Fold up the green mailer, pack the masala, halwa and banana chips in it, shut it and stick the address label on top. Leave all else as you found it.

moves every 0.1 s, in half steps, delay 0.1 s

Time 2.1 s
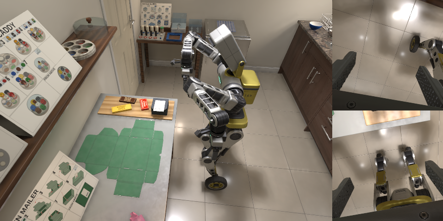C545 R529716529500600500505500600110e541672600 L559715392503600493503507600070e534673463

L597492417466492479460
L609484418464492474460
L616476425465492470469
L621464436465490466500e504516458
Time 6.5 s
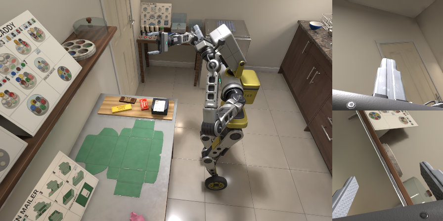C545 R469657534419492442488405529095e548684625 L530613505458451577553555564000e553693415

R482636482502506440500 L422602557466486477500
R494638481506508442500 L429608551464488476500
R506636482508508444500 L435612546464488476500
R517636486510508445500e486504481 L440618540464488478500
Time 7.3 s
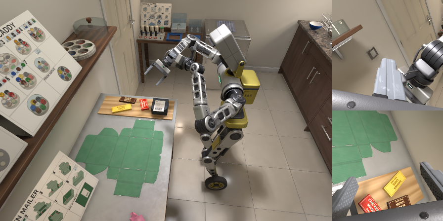C545 R475716529437565457423442525095e541687617 L503664523438513578565565540000e547696420

R564624506521510448500 L475634512460494478500
R573616513525510448500 L481636504460496478500
R581610516529510449500 L488638499458498478500
R588602525531510449500e483512468 L497636492458498478500e489506513
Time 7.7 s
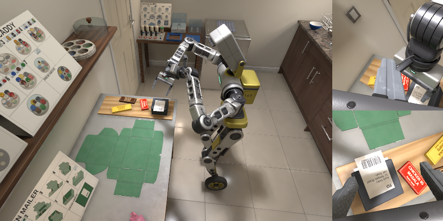C545 R491742531465591476407471524095e538690611 L499694525441546566574563522000e543698423

R591592531533508451500e485510470 L503636486458498478500e491506513
R581570530530506459500 L512634479456500478500e489508511
R564548524525504470500 L519634472454502477500
R535524514516502483500 L528630465454504477500
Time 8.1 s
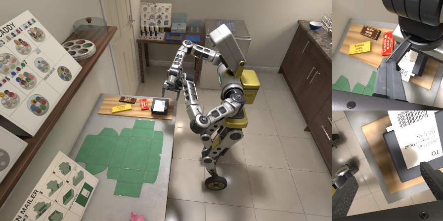C545 R508758537494600498403495525095e535693606 L501724520451574546584554502000e541701425

R512508505 L534628459454506477500
L541622450454506475500
L544614446454506475500
L541590450462508480500e493512511
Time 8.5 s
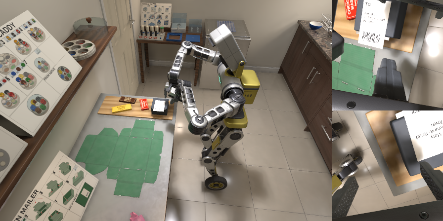C545 R510759538497600501403497525095e535693605 L510751509468593519592536482000e539705428

L532564459471506485500e495506510
L518532478483504490500e495502508
Le498498502
L500500500
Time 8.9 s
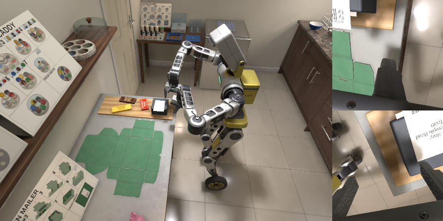C545 R510760538497600501403497525095e535693605 L514760504475597506593526475000e538706429

hold
L500498500
hold
B500500502
B500500507
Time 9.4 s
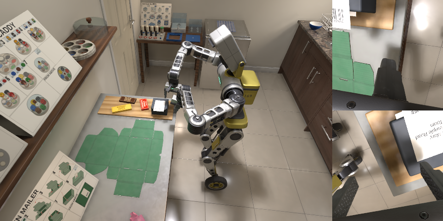C545 R510759538497600501403497525095e535693605 L514760504475597506593526475000e538706429

B500500516
B500500525
R500500498 B500500532
B500500540
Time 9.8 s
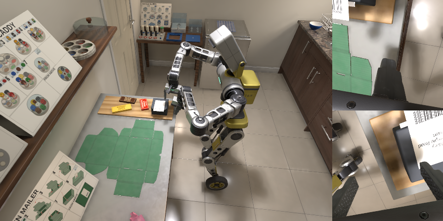C545 R509759532497600501402497520095e529693599 L516760498475597505595526480000e545706424

R500500498 L500500498500498500500 B500500547
B500500554
R500500498 B500500560
B500500565
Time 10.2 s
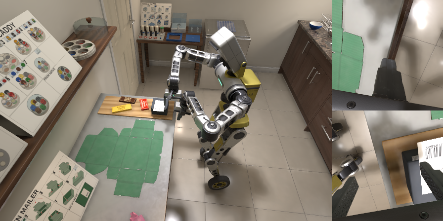C545 R510759513497600500400497502095e519693584 L522760481474597500597526498000e563706414

B500500570
B500500574
B500500577
L502500500 B500500579
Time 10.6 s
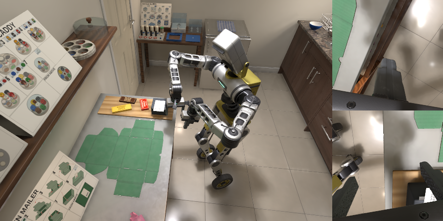C545 R515759493497600500402497483095e508693561 L533760464475597495595526517000e590706405

B500500581
B500500581
B500500581
L500500500 B500500580
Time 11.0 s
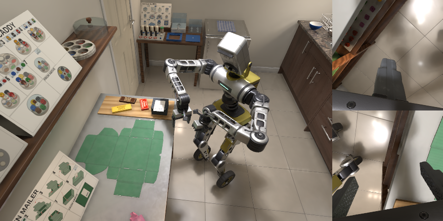C545 R526759470497600499409497459095e503693534 L551760446477597489588526540000e620706403

B500500578
B500500575
B500500571
B500500567
